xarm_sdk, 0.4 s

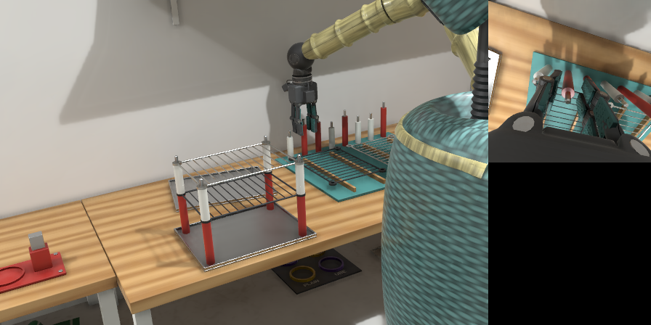R 872 -325 107, 0 -1 -100, -20 -98 1, 39. Base. Camera -422 780 651, 78 -52 -36, -58 -81 -8
arm.set_servo_cartesian([872.0, -325.2, 107.1, 179.3, -0.1, -11.5])
arm.set_gripper_position(294)
base.move(0.0, 0.0, 0.0)

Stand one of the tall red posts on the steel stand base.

arm.set_servo_cartesian([872.6, -324.8, 106.9, 179.3, -0.1, -11.5])
arm.set_gripper_position(0)
